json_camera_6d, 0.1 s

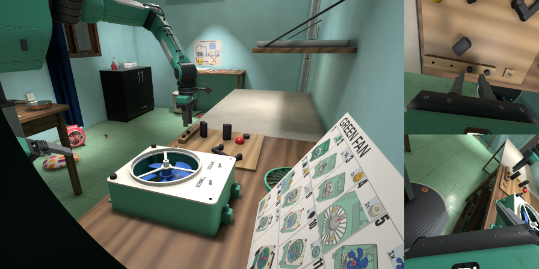R -395 82 584, 28 24 93, 77 -63 -7, 110. L -62 -52 965, 1 93 37, -33 35 -88, 32. Base. Camera 1153, -1 -93 -37
{"right": {"position": [-0.395, 0.082, 0.584], "rotation": [-0.570, -0.737, 0.364, 0.771, -0.633, -0.073], "gripper": 0.110}, "left": {"position": [-0.062, -0.052, 0.965], "rotation": [0.945, 0.109, -0.310, -0.328, 0.349, -0.878], "gripper": 0.032}, "base": [0.000, 0.000, 0.000]}

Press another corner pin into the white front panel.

{"right": {"position": [-0.395, 0.083, 0.584], "rotation": [-0.570, -0.737, 0.363, 0.771, -0.633, -0.074], "gripper": 0.110}, "left": {"position": [-0.059, -0.047, 0.973], "rotation": [0.945, 0.108, -0.310, -0.328, 0.353, -0.876], "gripper": 0.032}, "base": [0.000, 0.000, 0.000]}
